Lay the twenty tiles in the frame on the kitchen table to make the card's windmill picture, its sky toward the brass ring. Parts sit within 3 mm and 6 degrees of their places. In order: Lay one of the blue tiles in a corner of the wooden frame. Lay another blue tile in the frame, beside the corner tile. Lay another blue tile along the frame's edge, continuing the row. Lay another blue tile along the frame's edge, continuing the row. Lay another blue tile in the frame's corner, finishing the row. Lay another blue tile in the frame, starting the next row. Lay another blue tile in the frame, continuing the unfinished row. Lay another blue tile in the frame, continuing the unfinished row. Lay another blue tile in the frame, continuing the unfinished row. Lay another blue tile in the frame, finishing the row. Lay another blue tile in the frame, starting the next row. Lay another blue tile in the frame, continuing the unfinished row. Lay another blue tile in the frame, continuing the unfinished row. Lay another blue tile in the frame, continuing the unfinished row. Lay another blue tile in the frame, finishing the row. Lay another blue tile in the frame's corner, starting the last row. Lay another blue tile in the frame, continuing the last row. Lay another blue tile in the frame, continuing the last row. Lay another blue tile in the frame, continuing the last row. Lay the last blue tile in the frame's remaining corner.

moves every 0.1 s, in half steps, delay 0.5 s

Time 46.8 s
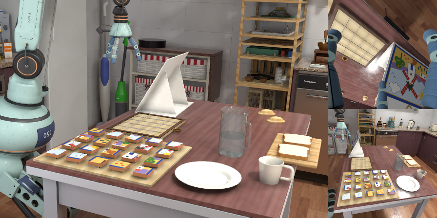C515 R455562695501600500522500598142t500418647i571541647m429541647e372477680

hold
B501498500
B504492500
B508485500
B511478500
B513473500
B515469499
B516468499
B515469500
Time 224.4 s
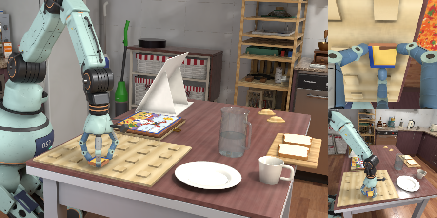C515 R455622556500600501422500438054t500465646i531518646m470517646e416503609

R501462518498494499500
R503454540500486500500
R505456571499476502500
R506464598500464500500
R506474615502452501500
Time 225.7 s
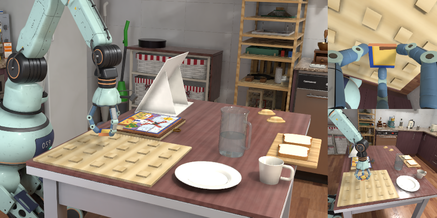C515 R457608591501600499462499407052t500465646i530518646m472516646e407487633

R506516615498442488500
R506522598498450488500
R504526578498458490500
R502526551499470493500
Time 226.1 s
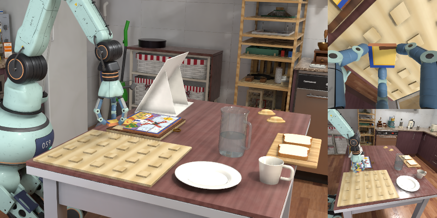C515 R458608617507600500507499400052t500465646i530517646m472516646e399482643

R501522529500482496500
R502514512
R500504504501498498500
hold
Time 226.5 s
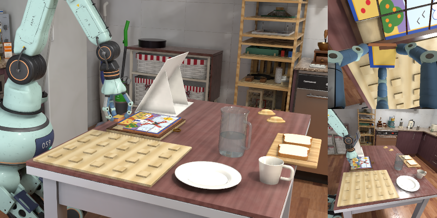C515 R459611642515599501548494412052t500465646i530517646m473516646e397481648

hold
R500506500502500501500
R499512502
R499516502
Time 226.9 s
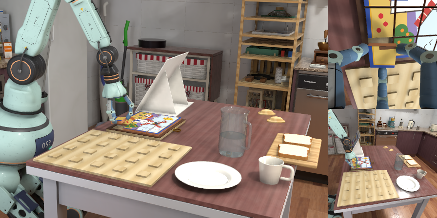C515 R459616649518598502560491421052t500465646i530517646m473516646e400482649

R499518502
R500514500
R500508500
R498506499
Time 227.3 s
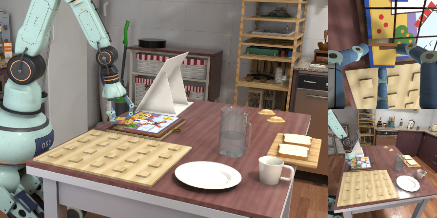C515 R459616650519598503560491421052t500465646i530517646m473516646e400482649

R498504499t500505499i496495499m502498499
R500502500499500502500t500502500i499498500m501499500
R501500498499502502500t500499500i501501500m499501500
R501500498500504500500t500497500i502502500m497502500
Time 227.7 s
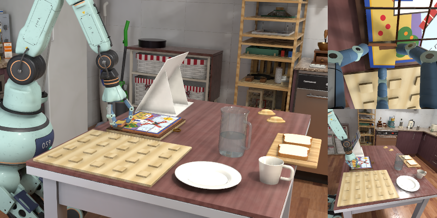C515 R459620650518598503561491421052t500465646i530517646m473516646e404483649

R501500498t500495500i504502500m495503500
R501500498500502500500m496502500
Rm496502501
Rm497502501
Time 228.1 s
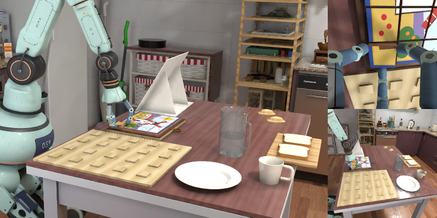C515 R459621650518598503561491421053t500465647i531518646m473516645e405484648

Rm497501501
R500498500m498501500
R500488500
R499476502
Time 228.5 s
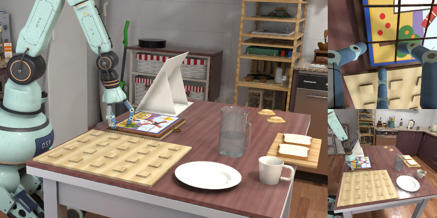C515 R459621649518598503559492420061t500460647i534520647m468519646e405484648

R500458506499492502500
R503444514496480505500
R505428535493464510500
R506418552492452514500t500494500i505503500m495503500
R508416568493444517500t500490500i509506500m491505500
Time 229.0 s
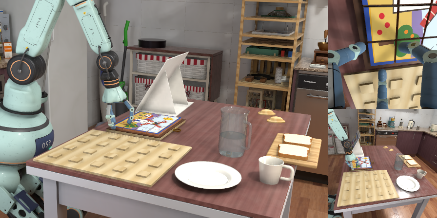C515 R459620649518598503559491419065t500459647i535520647m465520646e404483648

R509422577493440517500t500495500i505503500m496502500
R509424582496438514500t500487500i512507500m488507500
R508428579500440511500t500495500i505503500m495503500
R504436567500442506500t500485500i514508500m486508500
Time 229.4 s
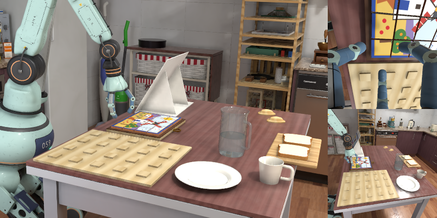C515 R460608653514599502571492430065t500459647i535520647m465520646e394480650

R504444552501444503500t500493500i505503500m495503500
R502458531501458503500t500485500i513508500m487508500
R503474514501474503500t500481500i518510500m482511500
R502488505502488501500t500485500
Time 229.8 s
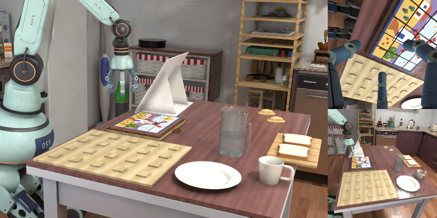C515 R461590669503600500594497467084t500449647i543525647m457525647e389479651

Rt500490499i509505499m491505499
hold
R500500500
hold
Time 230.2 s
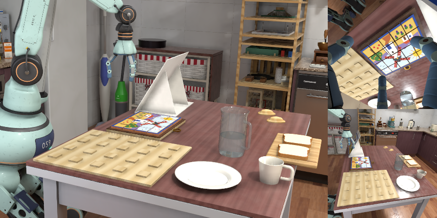C515 R461577680500600499600500506111t500435647i555532647m445532647e388478651

hold
hold
hold
hold
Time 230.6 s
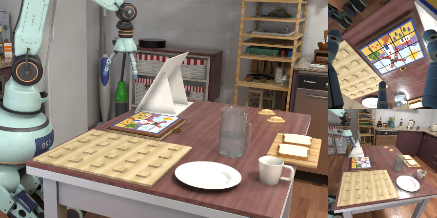C515 R461576681500600500599500511142t500418647i571541647m429541647e388478651

hold
hold
hold
hold
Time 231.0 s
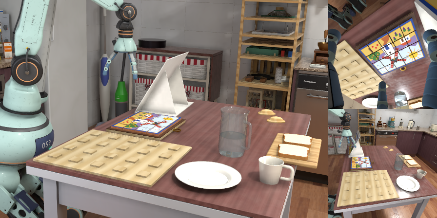C515 R461576681500600500599500511142t500417647i571541647m429541647e388478651

hold
hold
hold
hold
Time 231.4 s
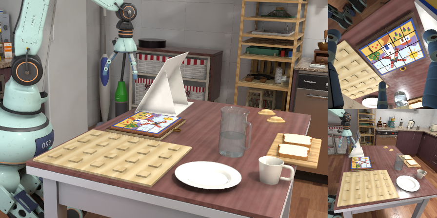C515 R461576681500600500599500511142t500417647i571541647m429541647e388478651

done
